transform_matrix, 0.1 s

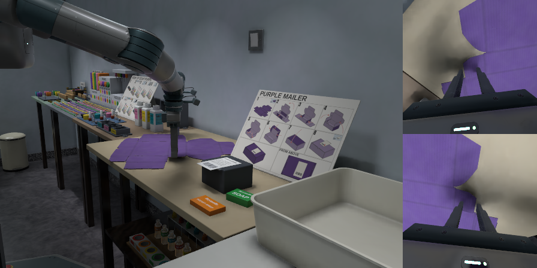R 607 -93 34, 2 7 -100, -27 -96 -7, 40. L 701 240 34, -2 -8 -100, -27 -96 8, 40. Base. Camera 312 -1297 386, 31 92 -22, 95 -32 0
right matrix: 0.962 -0.271 0.021 0.607 -0.272 -0.960 0.072 -0.093 0.001 -0.075 -0.997 0.034; gripper: 0.040
left matrix: 0.961 -0.275 -0.024 0.701 -0.276 -0.958 -0.078 0.240 -0.002 0.082 -0.997 0.034; gripper: 0.040
base: 0.000 0.000 0.000

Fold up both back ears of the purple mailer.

right matrix: 0.962 -0.271 0.025 0.608 -0.272 -0.958 0.088 -0.093 0.000 -0.091 -0.996 0.022
left matrix: 0.961 -0.274 -0.022 0.701 -0.275 -0.957 -0.088 0.240 0.003 0.091 -0.996 0.022
